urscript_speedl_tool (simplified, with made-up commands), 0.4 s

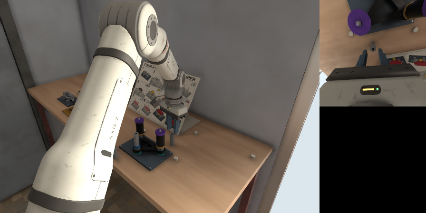R 48 484 706, -1 100 0, -61 0 79, 33. Base. Camera 571, -1 47 88, 100 1 0

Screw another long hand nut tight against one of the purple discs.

speedl(in_tool([0.001, 0.001, 0.004, 0.00, 0.00, 0.00]), a=5)
rq_move(179)
set_base([0.000, 0.000, 0.000])
